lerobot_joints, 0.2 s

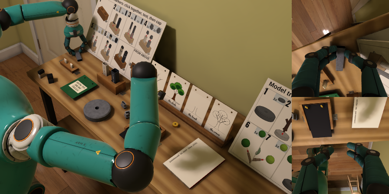R joints 147 107 -102 126 -69 93 -43, 389 -337 158, -1 0 -100, -1 -100 0, 32, tips 0 -25 146, 12 24 147, -12 24 147. L joints 95 73 -60 77 -90 91 3, 596 356 16, -2 -2 -100, 92 -40 -1, 17, tips 0 18 145, 12 -16 146, -12 -16 146. Torso joints 346. Base. Camera -109 -860 980, 51 53 -68, 72 -69 1
{"right_j1.pos": 147.3, "right_j2.pos": 107.2, "right_j3.pos": -101.5, "right_j4.pos": 125.7, "right_j5.pos": -69.2, "right_j6.pos": 93.4, "right_j7.pos": -42.5, "right_grip.pos": 25, "right_thumb_x.pos": 0.0, "right_thumb_y.pos": -24.9, "right_thumb_z.pos": 145.5, "right_index_x.pos": 11.5, "right_index_y.pos": 24.3, "right_index_z.pos": 146.5, "right_middle_x.pos": -11.5, "right_middle_y.pos": 24.2, "right_middle_z.pos": 146.6, "left_j1.pos": 95.3, "left_j2.pos": 72.7, "left_j3.pos": -60.3, "left_j4.pos": 77.0, "left_j5.pos": -89.8, "left_j6.pos": 90.6, "left_j7.pos": 3.0, "left_grip.pos": 13, "left_thumb_x.pos": 0.0, "left_thumb_y.pos": 17.5, "left_thumb_z.pos": 144.5, "left_index_x.pos": 11.5, "left_index_y.pos": -16.0, "left_index_z.pos": 145.8, "left_middle_x.pos": -11.5, "left_middle_y.pos": -16.3, "left_middle_z.pos": 145.9, "t1.pos": 345.9, "forward.pos": 0.0, "left.pos": 0.0, "turn_left.pos": 0.0}

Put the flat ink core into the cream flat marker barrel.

{"right_j1.pos": 147.4, "right_j2.pos": 107.2, "right_j3.pos": -101.5, "right_j4.pos": 125.7, "right_j5.pos": -69.2, "right_j6.pos": 93.4, "right_j7.pos": -42.6, "right_grip.pos": 26, "right_thumb_x.pos": 0.0, "right_thumb_y.pos": -24.9, "right_thumb_z.pos": 145.6, "right_index_x.pos": 11.5, "right_index_y.pos": 23.9, "right_index_z.pos": 146.7, "right_middle_x.pos": -11.5, "right_middle_y.pos": 24.3, "right_middle_z.pos": 146.7, "left_j1.pos": 96.5, "left_j2.pos": 73.0, "left_j3.pos": -60.3, "left_j4.pos": 77.7, "left_j5.pos": -90.0, "left_j6.pos": 92.1, "left_j7.pos": 3.7, "left_grip.pos": 1, "left_thumb_x.pos": 0.0, "left_thumb_y.pos": -11.5, "left_thumb_z.pos": 128.7, "left_index_x.pos": 11.5, "left_index_y.pos": 6.2, "left_index_z.pos": 135.5, "left_middle_x.pos": -11.5, "left_middle_y.pos": 6.6, "left_middle_z.pos": 135.4, "t1.pos": 345.9, "forward.pos": 0.1, "left.pos": 0.0, "turn_left.pos": 0.0}
